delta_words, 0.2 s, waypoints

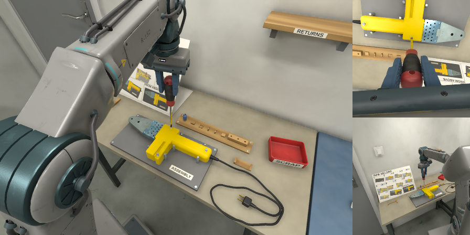R -33 346 423, 0 100 0, -95 0 32, 31. Camera 567, -2 74 67, 100 3 0

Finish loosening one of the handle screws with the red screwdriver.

R down 2 away 1 ccw 8 close 9
